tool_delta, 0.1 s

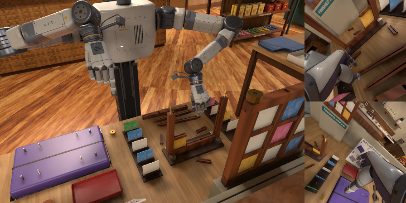R -154 372 597, 0 100 0, 39 0 -92, 72, tips 15 -12 123, 15 105 124, 6 43 74, -10 40 66, -22 39 60. L 197 672 800, 0 100 0, -27 0 96, 13, tips 15 -27 125, 15 -67 126, 6 -44 74, -10 -40 66, -21 -39 60. Base. Camera 719, -2 60 80, 100 3 0

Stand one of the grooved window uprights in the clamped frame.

R500501500500500500499t500500500i500500500m500500500r500500501l500500500 L497504505500500500499t500500500i500500500m500500500r500500500l501501499 B500500500
